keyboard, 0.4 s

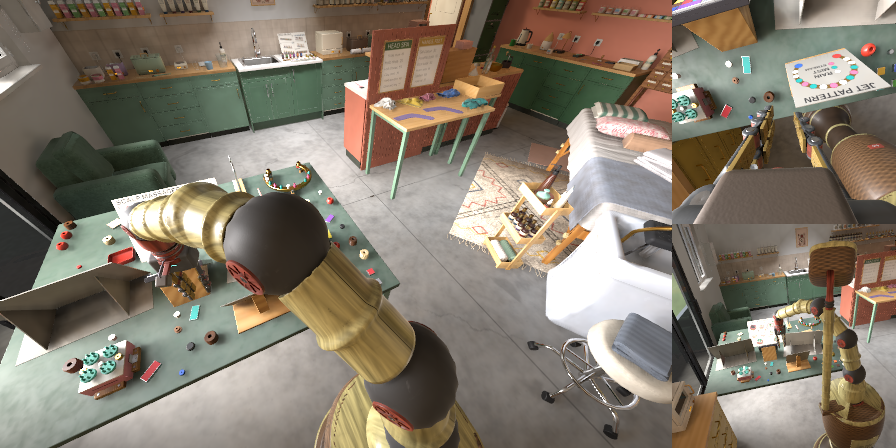R -396 641 365, -1 100 0, 97 1 26, 32. Base. Camera 950, 0 72 70, 100 0 0

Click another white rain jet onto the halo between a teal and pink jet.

> a1 B 65 99 0.0
